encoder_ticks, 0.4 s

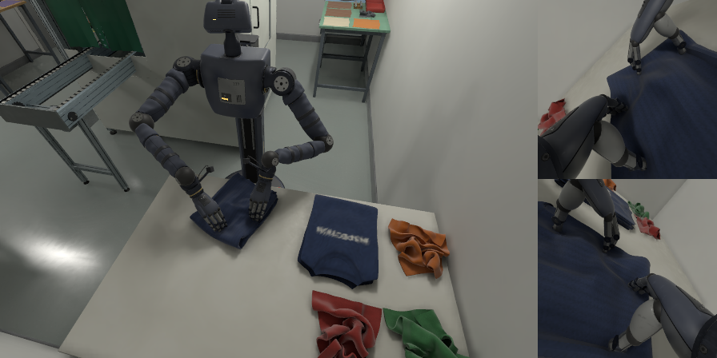R joints 75 19 -98 76 79 -34 0, 589 41 842, 3 5 -100, 50 86 5, 96, tips 15 -10 123, 21 106 124, 4 107 126, -12 107 121, -28 103 103. L joints 18 42 -34 119 24 -71 36, 498 200 843, 6 -1 -100, -98 17 -6, 96, tips 16 8 123, 21 -99 126, 4 -106 125, -12 -107 122, -28 -104 102. Torso joints 702. Base. Camera 1119 396 1767, -64 -15 -75, -22 98 -1
2904,2262,931,2913,2949,1658,2046,96,15,-10,123,21,106,124,4,107,126,-12,107,121,-28,103,103,2250,2531,1663,3399,2315,1241,2458,96,16,8,123,21,-99,126,4,-106,125,-12,-107,122,-28,-104,102,702,0,0,2048

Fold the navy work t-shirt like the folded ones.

2893,2241,950,2874,3081,1637,1840,96,14,-8,123,21,106,124,4,107,126,-12,107,121,-28,104,103,2191,2506,1662,3478,2194,1143,2576,94,16,8,122,21,-96,127,4,-107,125,-12,-107,122,-28,-104,103,702,0,0,2048
